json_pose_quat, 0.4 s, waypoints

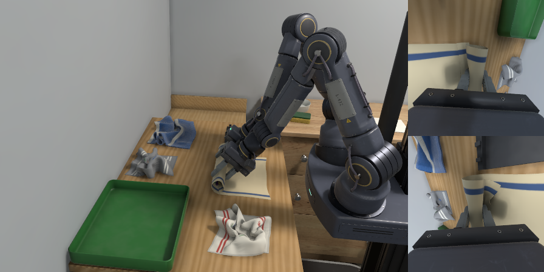R 483 -53 29, 64 -1 -77, -77 0 -64, 27. L 485 70 28, 64 0 -77, 77 -1 64, 27. Base. Camera 419 1105 706, 10 -88 -46, -99 -12 2
{"right": {"position": [0.483, -0.053, 0.029], "rotation": [0.238, -0.664, 0.667, -0.241], "gripper": 0.027}, "left": {"position": [0.485, 0.070, 0.028], "rotation": [0.238, 0.669, 0.661, 0.241], "gripper": 0.027}, "base": [0.000, 0.000, 0.000]}

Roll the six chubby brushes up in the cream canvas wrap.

{"right": {"position": [0.485, -0.051, 0.031], "rotation": [0.304, -0.636, 0.638, -0.310], "gripper": 0.025}, "left": {"position": [0.488, 0.073, 0.030], "rotation": [0.309, 0.640, 0.632, 0.310], "gripper": 0.024}}
